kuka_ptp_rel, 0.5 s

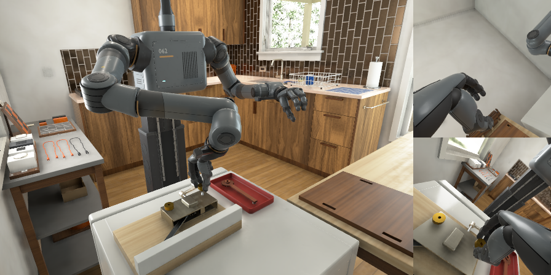R joints 57 42 -67 87 99 -104 -127, 485 -152 98, 2 1 -100, -100 -4 -2, 18, tips 17 28 124, 25 62 125, 6 63 124, -14 43 56. L joints -26 42 -3 135 37 -12 0, 508 250 254, 70 -30 -65, -60 26 -76, 48, tips 17 -15 124, 26 -79 125, 6 -79 125, -13 -40 66. Torso joints 782. Camera 1046 -506 482, -78 53 -33, 57 82 -4

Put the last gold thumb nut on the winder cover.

R: PTP_REL {A1 -0.71, A2 -0.62, A3 -0.42, A4 -0.90, A5 -0.95, A6 0.66, A7 -0.70}
R: GRIP(2.3)
R: SET_thumb({thumb_x 0.0, thumb_y 2.2, thumb_z -0.1})
R: SET_middle({middle_x 0.0, middle_y -1.0, middle_z -0.1})
